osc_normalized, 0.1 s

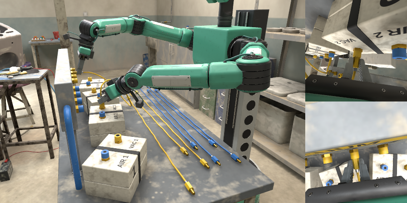R 817 -73 1005, 34 0 -94, 0 -100 0, 15. L 748 188 939, 53 -63 -57, 77 64 0, 15. Base. Camera 853 1073 1270, -32 -88 -36, -94 34 -1

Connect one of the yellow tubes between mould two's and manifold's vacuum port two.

[-0.001, 0.000, -0.003, 0.000, 0.000, 0.000, 1.00, 0.000, 0.000, 0.000, 0.000, 0.000, 0.000, 1.00, 0.000, 0.000, 0.000]
